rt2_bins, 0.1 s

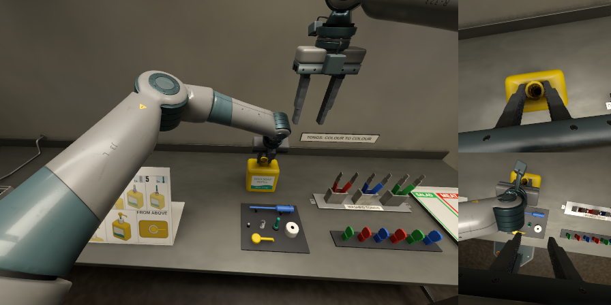R 570 -194 461, -1 0 -100, 0 -100 0, 55. L 721 -128 177, 42 0 -91, -1 -100 0, 38. Base. Camera 143 1 681, 78 3 -63, 4 -100 0

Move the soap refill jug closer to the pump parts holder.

0 128 128 128 128 128 128 146 128 128 126 129 129 128 106 128 128 128
